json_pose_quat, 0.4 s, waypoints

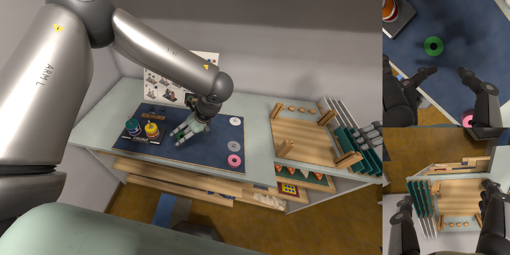R 473 -504 240, 0 0 -100, 0 100 0, 126, tips 0 -75 145, 23 74 147, 0 74 147, -23 74 147. L 522 81 94, 25 23 -94, 66 -75 0, 36, tips 0 29 145, 23 -100 131, 0 -24 145, -23 -99 133. Base. Head 12 50. Camera 130 14 595, 63 13 -77, 20 -98 0
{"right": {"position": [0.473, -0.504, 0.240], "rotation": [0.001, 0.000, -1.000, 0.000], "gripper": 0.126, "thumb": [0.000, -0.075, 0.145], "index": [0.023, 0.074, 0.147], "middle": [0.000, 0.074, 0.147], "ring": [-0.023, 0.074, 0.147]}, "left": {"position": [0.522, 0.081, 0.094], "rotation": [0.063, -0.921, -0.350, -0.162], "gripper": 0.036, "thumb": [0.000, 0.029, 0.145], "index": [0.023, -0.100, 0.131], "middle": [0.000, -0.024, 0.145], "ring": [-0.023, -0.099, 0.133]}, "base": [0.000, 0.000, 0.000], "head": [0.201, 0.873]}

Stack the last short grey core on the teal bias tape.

{"right": {"position": [0.472, -0.505, 0.240], "rotation": [0.000, 0.000, -1.000, -0.001]}, "left": {"position": [0.528, -0.082, 0.073], "rotation": [0.058, -0.930, -0.324, -0.165], "gripper": 0.040, "thumb": [0.000, 0.030, 0.145], "index": [0.023, -0.103, 0.129], "middle": [0.000, -0.028, 0.147], "ring": [-0.023, -0.103, 0.129]}, "head": [0.199, 0.873]}
